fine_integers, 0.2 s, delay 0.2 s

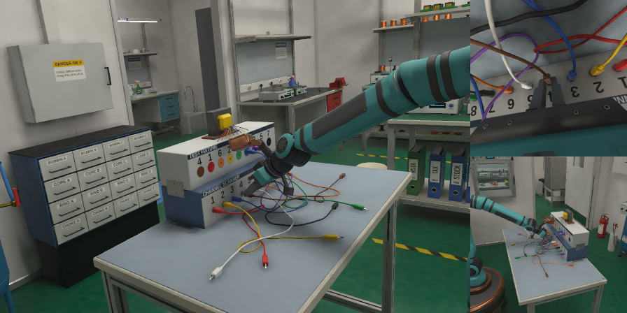R 730 -17 59, 73 10 -67, -13 99 0, 12. Camera -41 804 481, 68 -68 -26, -72 -69 -9
72990,-1707,5874,-1446,23073,687,1159

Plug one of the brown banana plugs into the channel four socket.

74792,-1445,5868,-1423,23050,671,0
